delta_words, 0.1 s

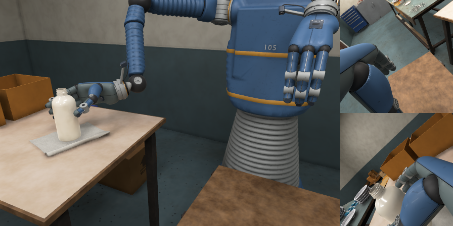R -403 330 887, -46 26 -85, -88 0 48, 121, tips 27 1 198, 37 148 200, 7 148 199, -22 148 194. L 385 221 745, 0 100 0, 50 0 86, 154, tips 26 17 196, 37 -167 198, 7 -168 200, -22 -169 194. Camera 1209, -1 37 93, 100 2 0

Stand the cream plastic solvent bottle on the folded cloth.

R right 4 up 1 away 8 open 1t500500500i500500500m500500500r500500500 L right 0
